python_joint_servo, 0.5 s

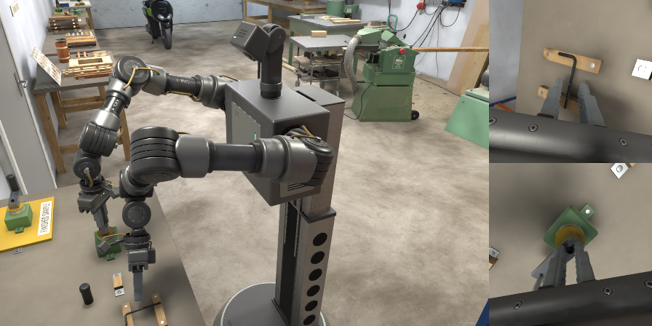R joints 113 -3 -135 79 -48 31 -151, 588 -60 107, 0 0 -100, 57 82 0, 14. L joints 107 1 -134 101 -75 1 0, 530 216 55, 18 49 -85, -2 -87 -50, 24. Torso joints 763. Base. Camera 524 908 807, -34 -80 -50, -92 40 0
right.servo_j([1.981, -0.056, -2.354, 1.378, -0.837, 0.540, -2.629])
right.gripper.move(0.014)
left.servo_j([1.868, 0.013, -2.347, 1.756, -1.301, 0.021, 0.004])
left.gripper.move(0.024)
torso.move(0.763)
base.move(0.000, 0.000, 0.000)

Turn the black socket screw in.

right.servo_j([1.935, -0.029, -2.255, 1.345, -0.964, 0.500, -2.197])
right.gripper.move(0.010)
